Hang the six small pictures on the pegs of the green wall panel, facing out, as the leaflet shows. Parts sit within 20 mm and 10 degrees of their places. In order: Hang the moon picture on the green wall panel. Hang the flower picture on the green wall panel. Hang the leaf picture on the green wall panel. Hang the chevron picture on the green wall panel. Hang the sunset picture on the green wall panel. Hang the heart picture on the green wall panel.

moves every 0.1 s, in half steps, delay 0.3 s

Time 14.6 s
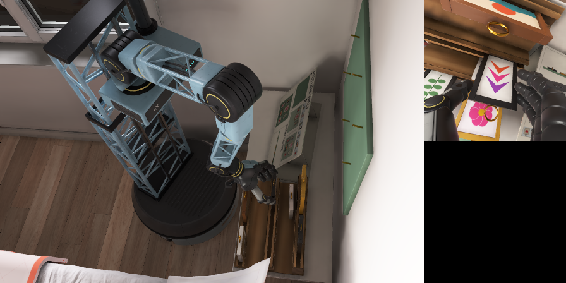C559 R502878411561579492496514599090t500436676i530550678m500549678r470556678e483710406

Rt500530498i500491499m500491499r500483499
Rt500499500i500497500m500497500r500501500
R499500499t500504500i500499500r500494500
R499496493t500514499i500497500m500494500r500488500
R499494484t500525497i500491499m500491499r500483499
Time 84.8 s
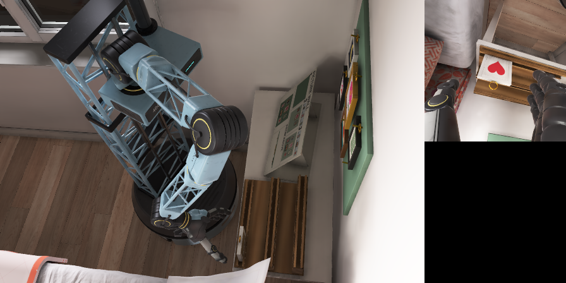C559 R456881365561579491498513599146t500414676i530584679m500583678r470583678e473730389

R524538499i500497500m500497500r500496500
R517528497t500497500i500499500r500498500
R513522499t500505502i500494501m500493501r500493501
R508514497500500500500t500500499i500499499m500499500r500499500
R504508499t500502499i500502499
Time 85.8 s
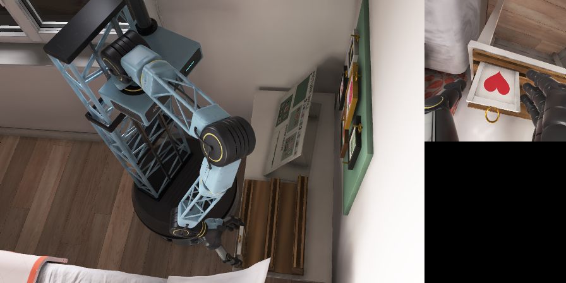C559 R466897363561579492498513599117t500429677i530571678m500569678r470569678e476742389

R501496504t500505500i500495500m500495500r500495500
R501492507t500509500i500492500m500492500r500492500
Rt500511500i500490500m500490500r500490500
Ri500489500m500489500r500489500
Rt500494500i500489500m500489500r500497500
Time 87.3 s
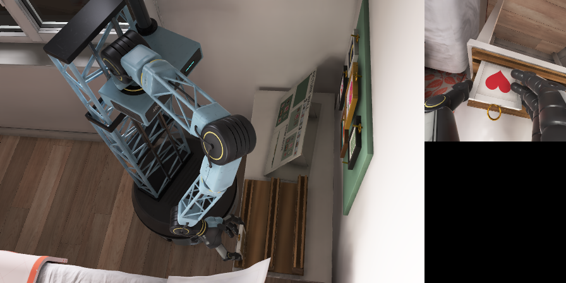C559 R466896364561579491498513599077t500442676i530538677m500542677r470565677e477740390

R506434503
R518416507m500497500r500467499
R532406513
R551404520
R562410526501500501500r500465498
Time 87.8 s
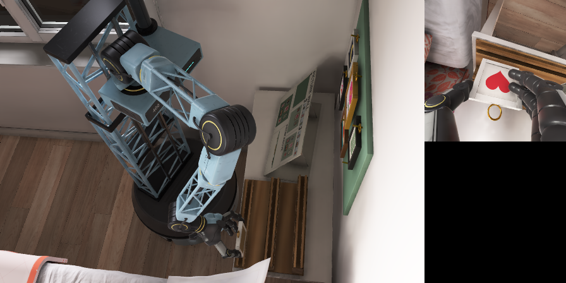C559 R467882365561579491498513599073t500443676i530535677m500539677r470566677e478727393

R571418531
R575424533500500503500
R579428534501500504500
R583430533501498504500
R585434534501498504500e508426585
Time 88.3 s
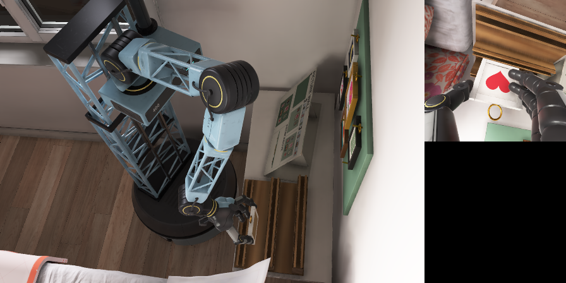C559 R483860371560580491498512599073t500443676i530535677m500539677r470566677e482701411

R585436537501500504500
R586438539
R588438537500500503500
R586436536500500503500
R588436537501500504500
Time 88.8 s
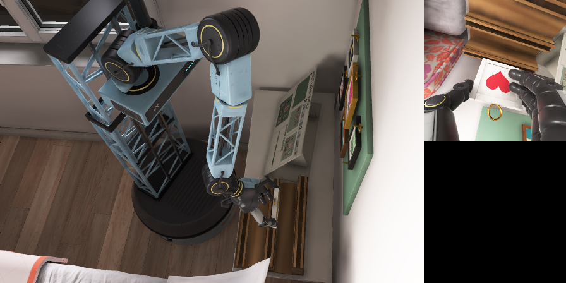C559 R506843381557582492497511599073t500443676i530535677m500539677r470566677e483681433

R585436537
R583438536
R576444531
R565452529
R549464521
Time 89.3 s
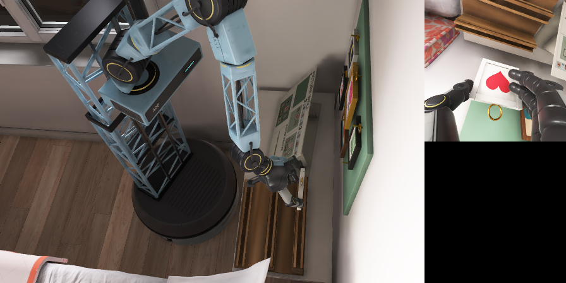C559 R528826390554584493497511599073t500443676i530535677m500539677r470566677e477667449

R534474514
R520486509
R510492504
R504496501
hold
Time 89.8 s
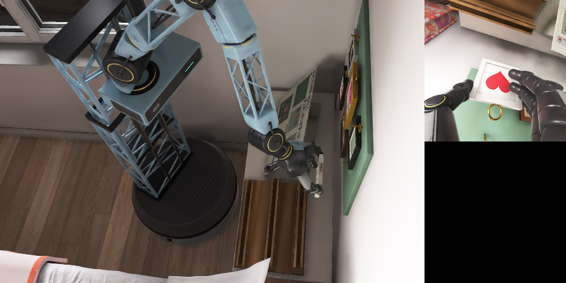C559 R540818395554584493497511599073t500443676i530535677m500539677r470566677e474662454

hold
hold
R506488497501498501500
R517474494
R530456490500498503500e484486510
R541446490500496503500
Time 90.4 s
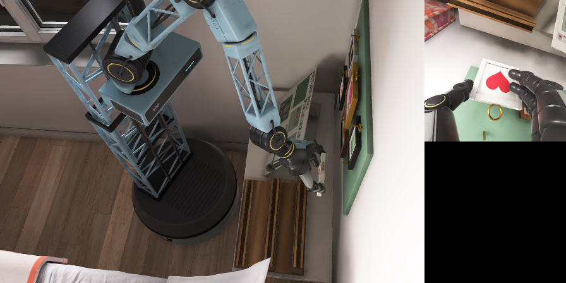C559 R541817395554584493497511599073t500443676i530535677m500539677r470566677e473661454

R542454492501496501500
R537472492
R531488492
R530498496
R524506499
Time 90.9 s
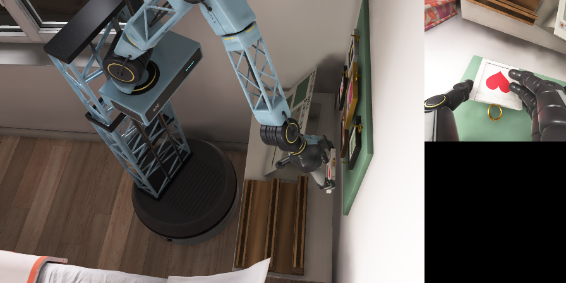C559 R549807393553585495494510599073t500443676i530535677m500539677r470566677e471659456

R517512497
R511512497
R504508499
hold
R500500500
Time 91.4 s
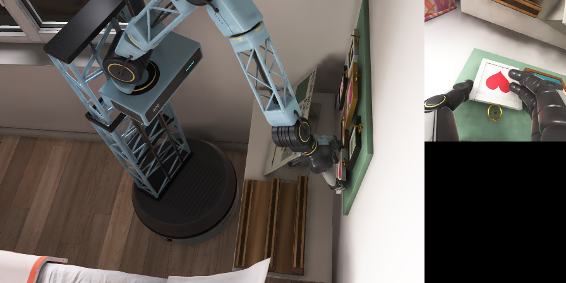C559 R556808392553585495494510599073t500443676i530535677m500539677r470566677e474662456

hold
hold
R500500500t500518499m500498500r500475501
R500502500t500506500m500499500r500491501
Rt500499500m500501500r500500501
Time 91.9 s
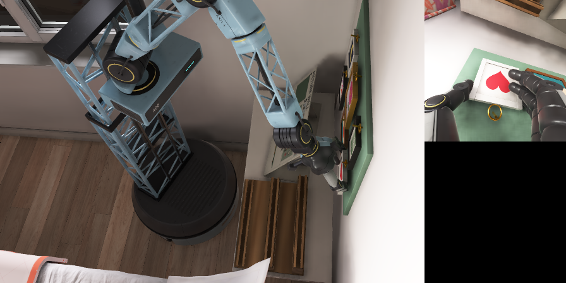C559 R556809391553585495494510599073t500443676i530535677m500539677r470566677e475662455

Ri500501500r500499500
Rt500499500i500502500m500501500r500499500
Rt500499500m500502500r500500499
Rt500497500i500504500m500504500r500502500
Rt500493500i500509501m500509500r500505500
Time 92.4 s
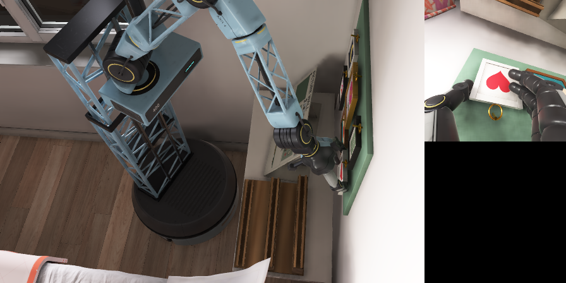C559 R556809392553585495494510599075t500442676i530535677m500540677r470569678e475662455

Rt500488499i500516501m500516500r500509500
Rt500484499i500521501m500520501r500509500
Rt500480499i500523501m500520501r500509501
R501500499t500480498i500520500m500517500r500508501
R493500499t500481497i500514500m500511500r500506501
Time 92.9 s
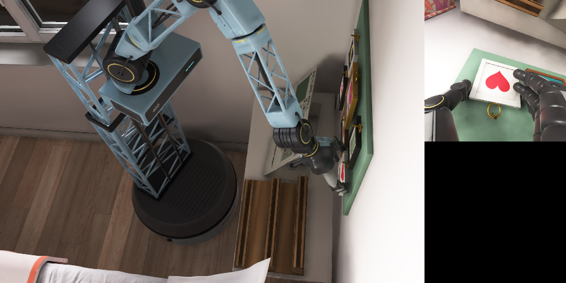C559 R556809392553585495494510599099t500433676i530552678m500556678r470578678e475662455

R482500501t500485497r500502500
R460500505t500495499r500499500
R441496508t500506502r500498500
R421494511t500510502r500498500
R407492514t500509502r500498500
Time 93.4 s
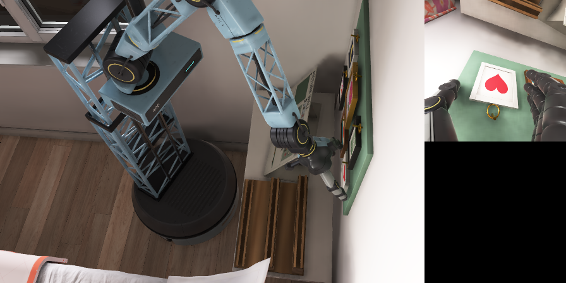C559 R552809392553585495494510599138t500412674i530573678m500573678r470586678e473661455

R409488514t500506501r500497500
R419484512
R442488510r500497500
R460494505
R477496503t500501500r500497500
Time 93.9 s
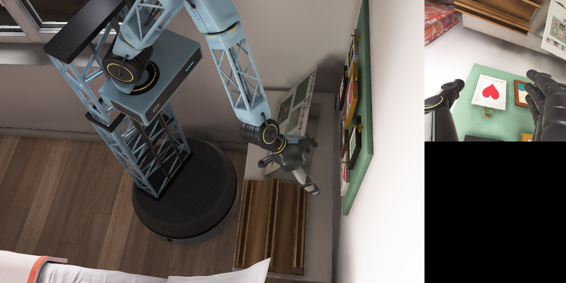C559 R530806396554584495494510599127t500423676i530573678m500573678r470581679e461652455

R489498503
Rr500497500
hold
Rr500497500
R499500499
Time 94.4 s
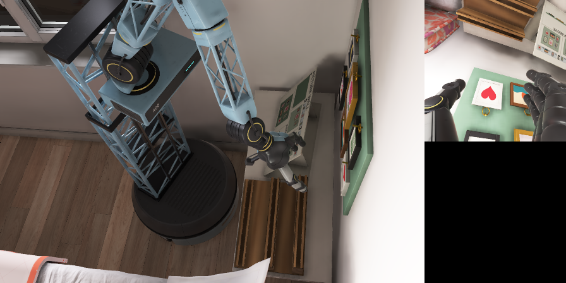C559 R524805397553585495494510599126t500424676i530573678m500573678r470577679e458650456

hold
hold
hold
hold
hold
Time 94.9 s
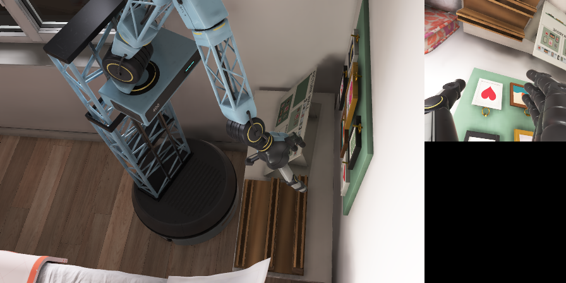C559 R524805397553585495494510599126t500424676i530573678m500573678r470574679e458650456

hold
hold
hold
hold
hold
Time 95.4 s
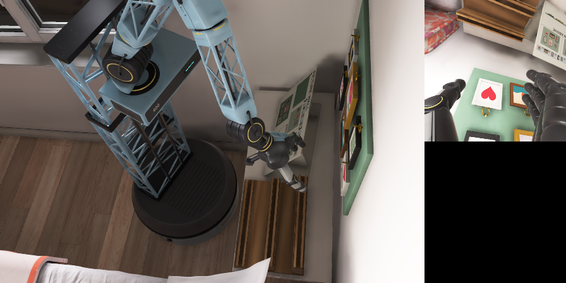C559 R524805397553585495494510599126t500424676i530573678m500573678r470574679e458650456

done
